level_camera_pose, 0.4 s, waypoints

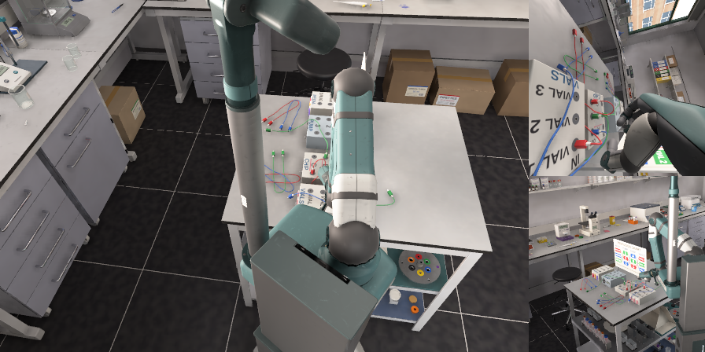R 201 1033 850, 43 79 45, -47 -23 85, 16, tips 17 24 107, 17 67 108, 6 44 74. Base. Camera 1173, -4 76 65, 100 5 0
R550758463543579545453477585016t500500500i500500500m500500500 B500500500

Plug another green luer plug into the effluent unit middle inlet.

R560757459536586536480470593010t500504498i500495498m500500498
